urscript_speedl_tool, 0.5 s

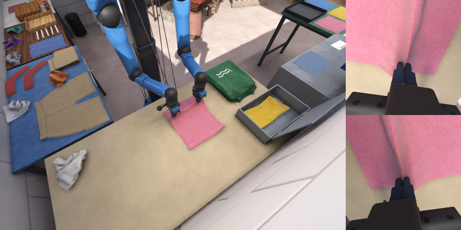R -47 919 561, 2 100 -2, 55 -3 -84, 4. L 133 918 679, 1 100 -3, -54 3 84, 4. Base. Camera 1792, -5 85 52, 100 6 0

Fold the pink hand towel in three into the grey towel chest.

speedl(in_tool([0.001, 0.092, -0.142, -0.19, -0.01, 0.02]), a=5) # right
rq_move(255) # right
speedl(in_tool([0.000, -0.092, -0.141, 0.20, 0.00, 0.01]), a=5) # left
rq_move(255) # left
set_base([0.000, 0.000, 0.000])
